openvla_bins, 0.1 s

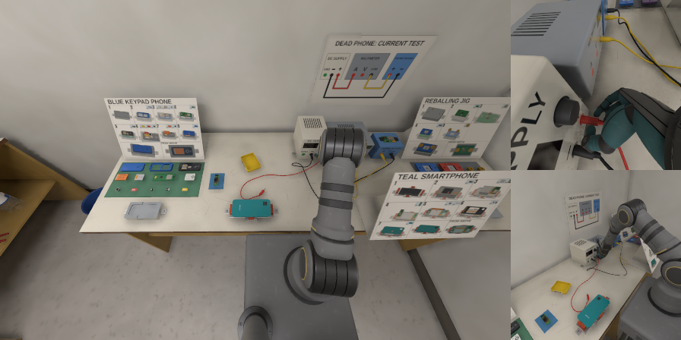R 326 -63 903, -30 -19 94, 83 42 35, 11, tips 13 22 91, 15 52 92, 5 38 54. Base. Camera 736, 0 -57 -82

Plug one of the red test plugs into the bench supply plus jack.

128 128 128 128 128 128 32 128 130 128 128 127 128 128 128 129 128 128 128
